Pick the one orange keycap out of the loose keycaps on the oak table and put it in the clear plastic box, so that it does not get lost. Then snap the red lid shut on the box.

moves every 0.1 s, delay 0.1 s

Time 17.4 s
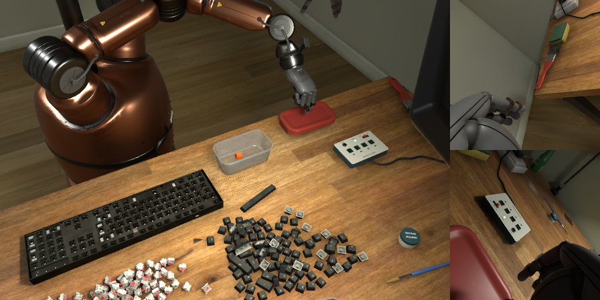C548 R556675449499600500551501414016t513519604i512559606m505536562r491534555e467616483 L573644522500600500403500524081t513510603i518411604m503411605r489410602e478571532

R514501511500509499500
R507500506500505500500
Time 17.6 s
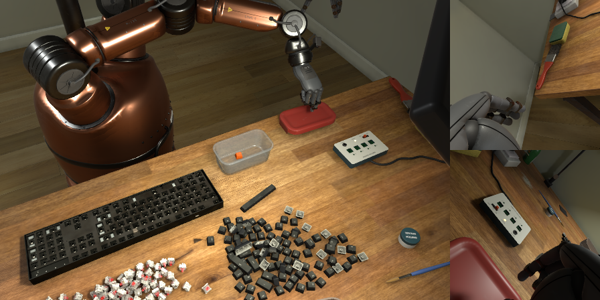C548 R560675452499600500542500409016t513519604i512559606m505536562r491534555e472621478 L573644522500600500403500524081t513510603i518411604m503411605r489410602e478571532

hold
hold
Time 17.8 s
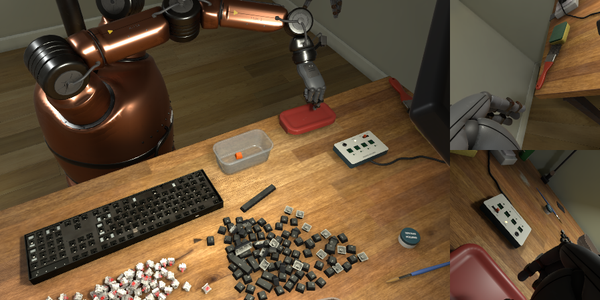C548 R562676453499600500538500407016t513519604i512559606m505536562r491534555e475624475 L573644522500600500403500524081t513510603i518411604m503411605r489410602e478571532

R500499501
hold
